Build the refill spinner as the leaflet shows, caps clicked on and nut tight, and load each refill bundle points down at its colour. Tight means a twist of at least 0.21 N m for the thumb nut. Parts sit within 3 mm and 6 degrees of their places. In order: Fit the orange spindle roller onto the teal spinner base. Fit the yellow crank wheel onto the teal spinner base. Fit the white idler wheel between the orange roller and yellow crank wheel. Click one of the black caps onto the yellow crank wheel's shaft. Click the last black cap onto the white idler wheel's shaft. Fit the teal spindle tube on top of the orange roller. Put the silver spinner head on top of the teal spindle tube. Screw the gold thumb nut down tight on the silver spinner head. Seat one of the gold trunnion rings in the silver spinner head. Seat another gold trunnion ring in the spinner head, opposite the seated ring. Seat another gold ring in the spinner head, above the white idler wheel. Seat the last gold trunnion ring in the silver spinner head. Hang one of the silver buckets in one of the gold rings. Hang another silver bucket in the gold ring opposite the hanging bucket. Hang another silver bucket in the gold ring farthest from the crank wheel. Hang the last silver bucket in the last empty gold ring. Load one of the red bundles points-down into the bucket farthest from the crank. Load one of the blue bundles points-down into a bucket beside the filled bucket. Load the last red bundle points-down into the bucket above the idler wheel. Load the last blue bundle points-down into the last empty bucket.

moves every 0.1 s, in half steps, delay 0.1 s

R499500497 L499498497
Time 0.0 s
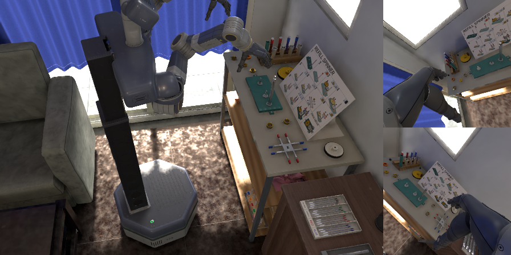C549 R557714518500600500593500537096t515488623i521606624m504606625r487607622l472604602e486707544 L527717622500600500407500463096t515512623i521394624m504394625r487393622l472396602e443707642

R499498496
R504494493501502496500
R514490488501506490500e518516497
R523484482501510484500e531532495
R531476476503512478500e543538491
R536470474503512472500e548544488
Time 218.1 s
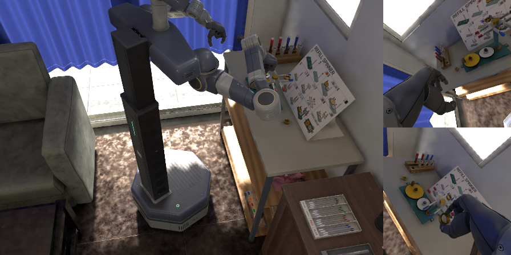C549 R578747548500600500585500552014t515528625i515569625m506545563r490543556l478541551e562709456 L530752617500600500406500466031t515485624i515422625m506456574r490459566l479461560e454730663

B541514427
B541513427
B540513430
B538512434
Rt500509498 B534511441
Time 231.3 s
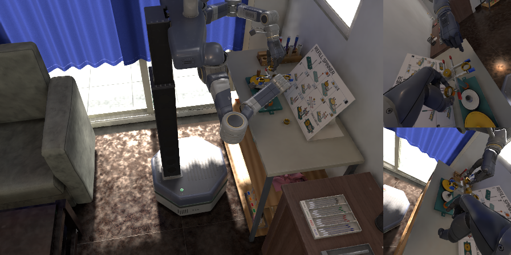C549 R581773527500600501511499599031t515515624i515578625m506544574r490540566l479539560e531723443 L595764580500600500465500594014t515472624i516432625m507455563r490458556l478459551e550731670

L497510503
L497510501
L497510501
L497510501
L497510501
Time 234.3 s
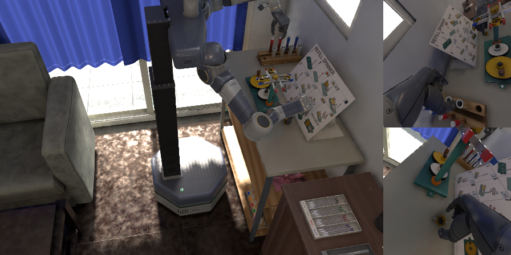C549 R616809533500600500510500599031t515515624i515578625m506544574r490540566l479539560e557742460 L616765653500600499427500568028t515483624i515423625m507457574r490460566l479461560e526732686

L502514513501498498500
L499504502
hold
hold
hold
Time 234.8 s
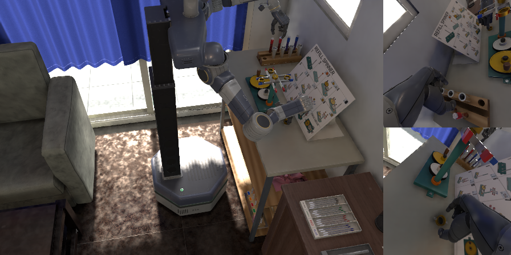C549 R616809533500600500510500599031t515515624i515578625m506544574r490540566l479539560e557742460 L617768658500600500425500566028t515483624i515423625m507457574r490460566l479461560e525734686

R499512502t500505500i500495500
R499526504
R497526503t500505500i500495500
R497516501t500504500i500495500
R498508499t500504500i500495500
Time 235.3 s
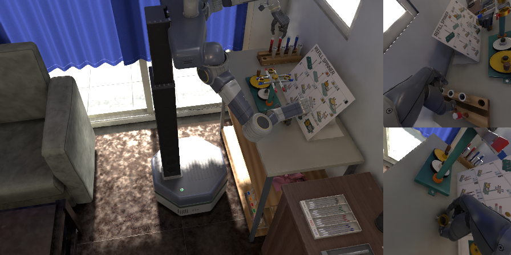C549 R616813534500600500510500599024t515520624i515574625m506544574r490540566l479539560e557744461 L618768658500600500425500566028t515483624i515423625m507457574r490460566l479461560e525734686

Rt500504500i500495500
Rt500504500i500495500
Rt500504500i500495500
Rt501500500i500499500
Rt501507499i501492498m500500499r500500499l500500499
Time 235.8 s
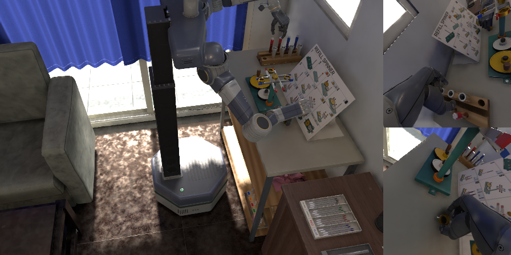C549 R616814534500600500510500599017t515524625i515568626m506544574r490540566l479539560e557745461 L617768658500600500425500566028t515483624i515423625m507457574r490460566l479461560e525734686

Rt501515496i502485495m500500497r500500497l500500497
Rt502521494i503480493l501500497
R498496499t501520494m500500497r500500497
R498480499t502520494m500500497r500500497l501501498
R498458499m500500497l500500498e506478494
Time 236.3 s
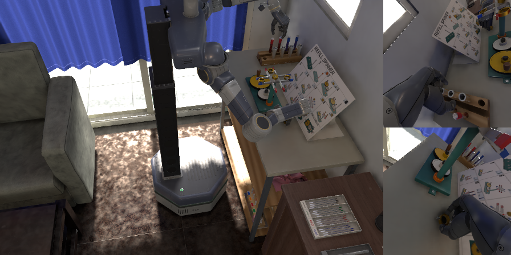C549 R616813534500600500510500599014t515526624i516566625m507544570r490540563l479539557e557745461 L618768658500600500425500566028t515483624i515423625m507457574r490460566l479461560e525734686

R498436499m500500497r500500497l500500498e508462488
R497418501m500500497r500500497l500500498e510456489
R497406501500498500500e506454487
R497398501m500500497r500501497l500501498e507452490
R495396503e506448489
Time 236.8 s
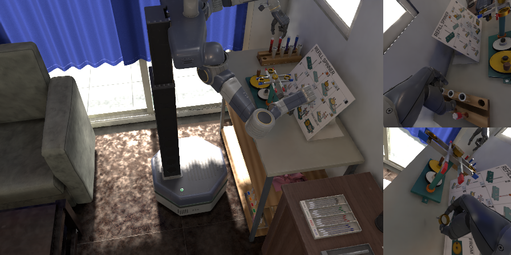C549 R616795534500600500510500600014t515526624i516566625m507544566r491540559l479540554e558735458 L617768658500600500425500566028t515483624i515423625m507457574r490460566l479461560e525734686

R492398504e508448494
R489400509502498501500m500501498r499501499l500501499e508446496
R481402513
R467414525500498500500
R452432537r500502499
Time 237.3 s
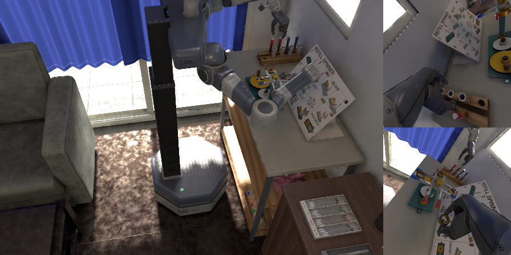C549 R612765537501600500509500600015t515526624i516566625m507545563r490542556l478541552e559720455 L618768658500600500425500566028t515483624i515423625m507457574r490460566l479461560e525734686

R443468547e505474504
R443502547e505488504
R460522531e505502504
R481528513502498501500
R493520502
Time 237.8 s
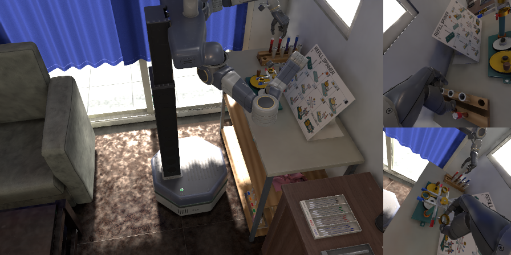C549 R600762547500600500508500600015t515526624i516566625m507545562r490543556l478542551e560715455 L617768658500600500425500566028t515483624i515423625m507457574r490460566l479461560e525734686

R496508499
hold
hold
hold
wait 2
R498502499500502500500
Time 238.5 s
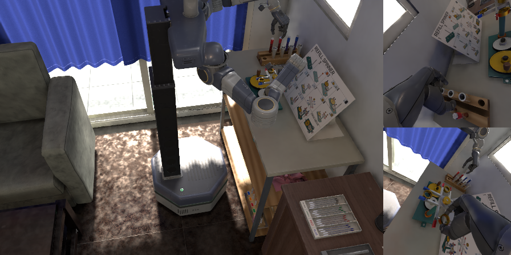C549 R600764547500600500507500600015t515526624i516566625m507545562r490543556l478542551e560717455 L617768658500600500425500566028t515483624i515423625m507457574r490460566l479461560e525734686

R498506499500504500500
R498508499500504500500
R498510499
R498510499500502500500
R498510499
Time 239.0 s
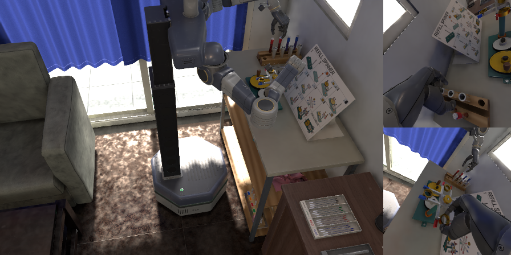C549 R600766547500600500510500600015t515526624i516566625m507545562r490543556l478542551e559718455 L617768658500600500425500566028t515483624i515423625m507457574r490460566l479461560e525734686

R498510499
R498510499
R498506499
hold
hold
R498500499t501511497i501489497 L498518499
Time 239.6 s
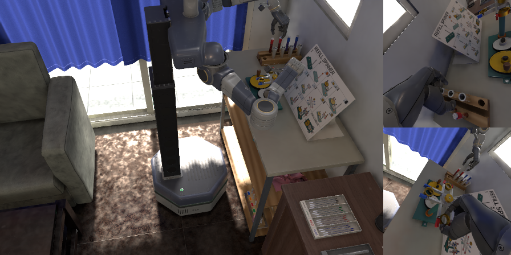C549 R600768547500600500511500599015t515526624i516566625m507545562r490543556l478542551e559719455 L617768658500600500425500566028t515483624i515423625m507457574r490460566l479461560e525734686

R498498499t500501500i500499500 L498538499
Rt500499500i500501500 L496554499
R498494499t500498500i500502500 L494564500
R498478499t500497500i500503500e504482501 L496556499502498501500e494524494
R499464496500504500500t500493500i500507500m500499502r500499502l500499501 L496540499e499512496
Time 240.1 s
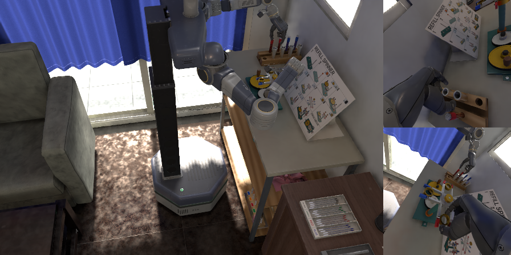C549 R600768547500600500510500599018t515523624i515568625m507545562r490543556l478542551e559719455 L617779658500600500425500566028t515483624i515423625m507457574r490460566l479461560e524740685

R504464482500518500500t500491500i500510500m500499507r500498504 L496520499
R509470465500530500500t500493500m500498507r500497505l501498505
R510482455500534500500m500499507r500499506l500500504
R510494455500534500500m500500505r500499504l500499503
R512498458500534500500i500501500m500501504r500500504l500500502
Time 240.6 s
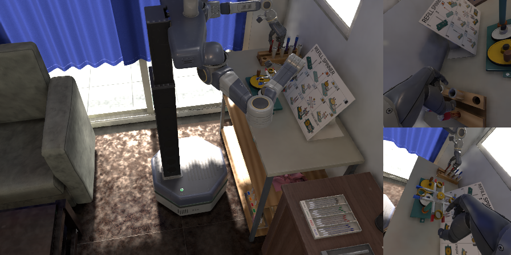C549 R602760541500600500529500596031t515515624i515578625m507543570r490540561l478540555e553712451 L617785658500600500424499565028t515483624i515423625m507457574r490460566l479461560e523742684

R512498462500534500500r500500502e466480483
R512500462500534500500r500500502l501500502e467476485
R510500463500534500500e471474491
R510498463500534500500l500500502e473478491
R510498463498534499500e475478492
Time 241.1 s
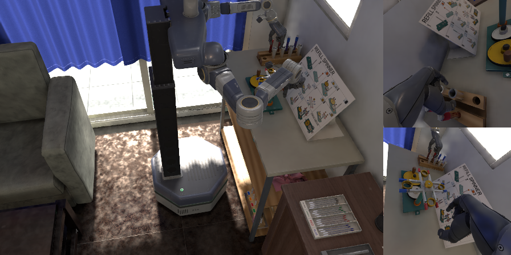C549 R605760530500600500559500581033t515514624i515579625m507544574r490540565l479539558e543707447 L617785658500600501424499565028t515483624i515423625m507457574r490460566l479461560e523742684

R510498463500534500500e477478495 L498500499
R510498463501534498500e476474496
R510498463498534499500
R510498461500534500500
R511500459500534500500
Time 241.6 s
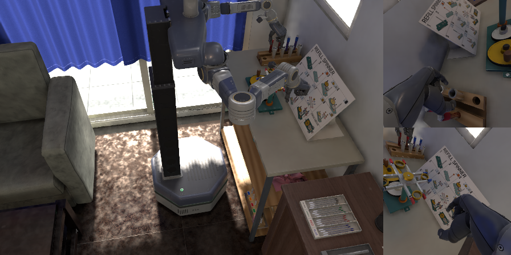C549 R609760520500600500582500557033t515514624i515579625m507544574r490540566l478540559e536700445 L617785657500600501424499565028t515483624i515423625m507457574r490460566l479461560e523742684

R511500459500534500500e489500496
R512498458500534500500e491512495
R512500456498534499500e493508496
R510510463498528499500e498502499
R505518477500522500500e501502498
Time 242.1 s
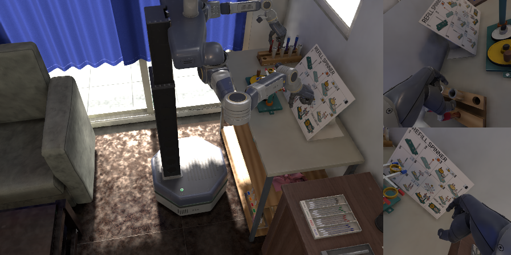C549 R613760508500600500596500527033t515514624i515579625m507544574r490540566l478540559e532700444 L617785657500600501424499565028t515483624i515423625m507457574r490460566l479461560e523742684

R501512490e506500502
R499504497498504499500
hold
hold
hold
